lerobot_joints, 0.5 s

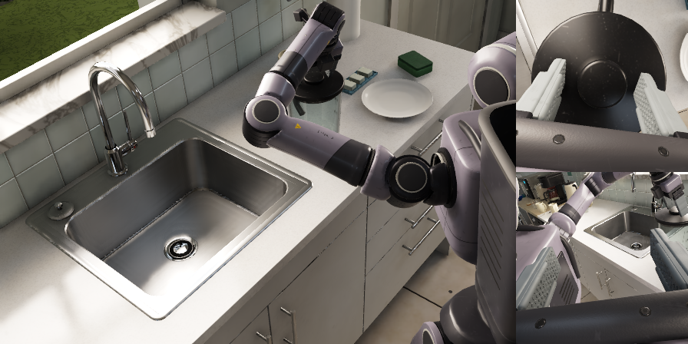R joints 62 29 -12 124 -63 70 -4, 291 -70 386, -13 99 -7, 99 13 -2, 94. L joints 129 64 -104 102 -90 92 53, 479 374 236, 41 12 -90, 30 -96 1, 72. Torso joints 374. Camera -871 529 1085, 76 0 -64, -7 -99 -8
{"right_j1.pos": 61.8, "right_j2.pos": 28.9, "right_j3.pos": -12.1, "right_j4.pos": 123.8, "right_j5.pos": -62.8, "right_j6.pos": 69.6, "right_j7.pos": -4.3, "right_grip.pos": 100, "left_j1.pos": 128.8, "left_j2.pos": 63.5, "left_j3.pos": -104.2, "left_j4.pos": 101.9, "left_j5.pos": -89.5, "left_j6.pos": 91.5, "left_j7.pos": 53.3, "left_grip.pos": 77, "t1.pos": 374.2}

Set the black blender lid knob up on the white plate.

{"right_j1.pos": 61.8, "right_j2.pos": 28.9, "right_j3.pos": -12.1, "right_j4.pos": 123.8, "right_j5.pos": -62.7, "right_j6.pos": 69.6, "right_j7.pos": -4.3, "right_grip.pos": 100, "left_j1.pos": 128.9, "left_j2.pos": 63.5, "left_j3.pos": -104.1, "left_j4.pos": 101.9, "left_j5.pos": -89.5, "left_j6.pos": 91.6, "left_j7.pos": 53.4, "left_grip.pos": 73, "t1.pos": 374.2}
